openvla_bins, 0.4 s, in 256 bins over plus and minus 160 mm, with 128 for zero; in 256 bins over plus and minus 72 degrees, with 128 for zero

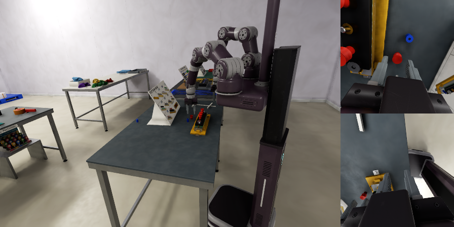R 380 -109 1427, 7 93 37, 95 5 -31, 34. L 167 -9 1388, 7 93 37, -95 -5 31, 44. Base. Camera 569, -7 -93 -36

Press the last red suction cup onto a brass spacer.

128 128 128 128 128 128 92 128 133 130 128 128 128 119 128 128 128
